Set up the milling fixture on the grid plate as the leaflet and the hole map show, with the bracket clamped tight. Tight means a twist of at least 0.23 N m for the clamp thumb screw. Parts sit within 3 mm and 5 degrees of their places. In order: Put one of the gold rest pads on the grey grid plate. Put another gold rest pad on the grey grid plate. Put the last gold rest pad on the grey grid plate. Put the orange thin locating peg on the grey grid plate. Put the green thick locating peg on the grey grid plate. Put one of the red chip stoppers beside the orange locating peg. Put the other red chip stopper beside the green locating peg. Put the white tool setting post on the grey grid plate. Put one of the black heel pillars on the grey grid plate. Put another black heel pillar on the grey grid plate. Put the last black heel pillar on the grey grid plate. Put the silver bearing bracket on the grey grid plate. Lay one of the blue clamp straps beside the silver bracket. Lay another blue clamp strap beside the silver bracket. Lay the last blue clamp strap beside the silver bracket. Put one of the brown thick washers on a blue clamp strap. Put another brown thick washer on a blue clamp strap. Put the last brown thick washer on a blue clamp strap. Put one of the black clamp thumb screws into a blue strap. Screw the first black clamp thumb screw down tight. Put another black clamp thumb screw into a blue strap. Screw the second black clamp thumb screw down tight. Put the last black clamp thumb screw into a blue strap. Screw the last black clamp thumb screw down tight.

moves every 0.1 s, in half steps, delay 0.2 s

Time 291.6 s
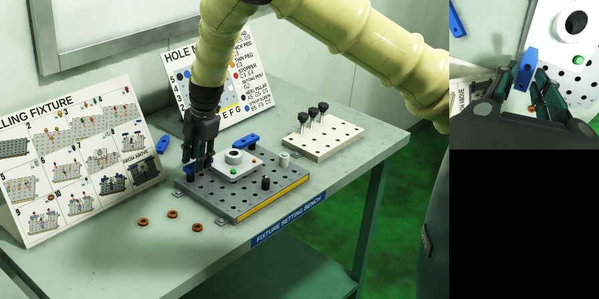C532 R491708570491599511570514430036e519562485

R459490572496478493500e482534547
R452496580491474490500e477546565
R452498587490472488500
R454500586491474490500
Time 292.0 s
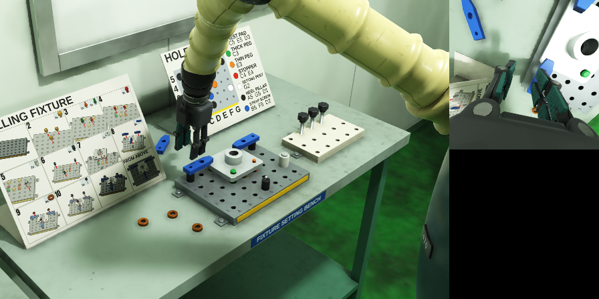C532 R485704580492599509578512439041e517565491

R452502585492474494500
R452504585494474495500
R454512584498474499500e494556579
R456524577500474500500
